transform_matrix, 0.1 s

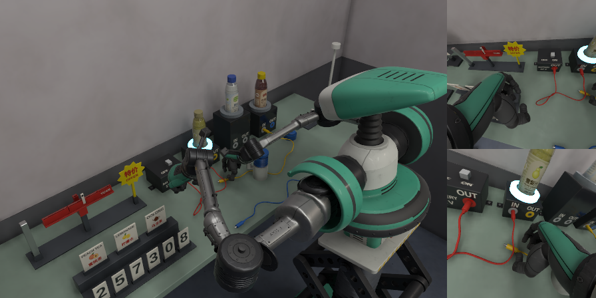R 537 76 27, 11 23 -97, 92 -40 0, 15, tips 18 26 106, 17 68 108, 7 43 74, -10 41 66, -22 39 60. L 443 328 193, 6 -41 -91, -87 -47 16, 14, tips 17 -26 106, 17 -68 108, 7 -44 74, -10 -40 66, -22 -40 59. Base. Camera -324 891 1012, 59 -55 -58, -69 -73 -1
right matrix: 0.389 0.915 0.106 0.537 0.885 -0.403 0.234 0.076 0.257 0.003 -0.967 0.027; gripper: 0.015; thumb: 0.018 0.026 0.106; index: 0.017 0.068 0.108; middle: 0.007 0.043 0.074; ring: -0.010 0.041 0.066; little: -0.022 0.039 0.060
left matrix: 0.495 -0.867 0.057 0.443 -0.782 -0.474 -0.405 0.328 0.378 0.156 -0.913 0.193; gripper: 0.014; thumb: 0.017 -0.026 0.106; index: 0.017 -0.068 0.108; middle: 0.007 -0.044 0.074; ring: -0.010 -0.040 0.066; little: -0.022 -0.040 0.059
base: 0.000 0.000 0.000

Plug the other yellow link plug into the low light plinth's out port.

right matrix: 0.390 0.915 0.106 0.537 0.885 -0.404 0.234 0.076 0.257 0.003 -0.967 0.026; middle: 0.007 0.043 0.075; little: -0.021 0.039 0.060
left matrix: 0.495 -0.867 0.057 0.443 -0.782 -0.473 -0.405 0.328 0.378 0.156 -0.912 0.193; gripper: 0.015; index: 0.017 -0.068 0.107; ring: -0.010 -0.041 0.066; little: -0.021 -0.040 0.058
